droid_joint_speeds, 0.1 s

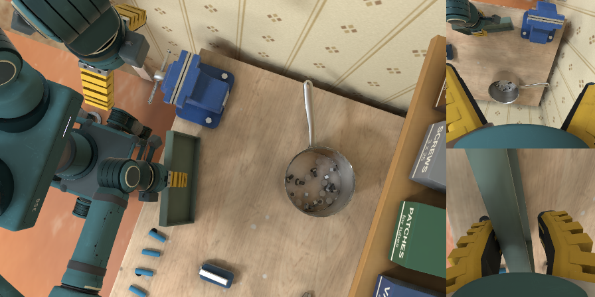R joints 18 71 59 121 68 -72 0, 487 59 1000, 42 11 -90, 87 23 43, 35. L joints 57 10 88 84 -28 105 26, 419 211 1446, 0 0 -100, 0 100 0, 87. Torso joints 202. Camera 618 101 1985, -3 7 -100, 94 34 -1

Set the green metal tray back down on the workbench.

[-0.01, 0.04, -0.25, 0.50, -0.93, -0.21, 0.73, 0.62, -0.04, 0.02, -0.03, -0.01, -0.02, 0.01, 0.01, 0.00, 0.000]
